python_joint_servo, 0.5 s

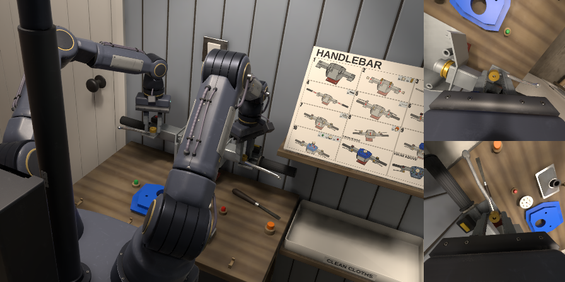R joints -22 51 -29 71 2 63 119, 585 -168 176, 0 0 -100, -89 45 0, 31. L joints 8 52 28 70 -44 72 -129, 588 165 176, 0 0 -100, -37 93 0, 31. Torso joints 560. Base. Camera -473 -458 850, 81 31 -50, 40 -91 9
right.servo_j([-0.390, 0.899, -0.501, 1.233, 0.038, 1.095, 2.077])
right.gripper.move(0.031)
left.servo_j([0.137, 0.907, 0.489, 1.217, -0.770, 1.264, -2.254])
left.gripper.move(0.031)
torso.move(0.560)
base.move(0.000, 0.000, 0.000)

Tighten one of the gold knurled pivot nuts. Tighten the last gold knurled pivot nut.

right.servo_j([-0.250, 0.852, -0.238, 1.232, -0.186, 1.107, 1.049])
left.servo_j([0.021, 0.869, 0.272, 1.216, -0.606, 1.203, -1.223])
left.gripper.move(0.032)
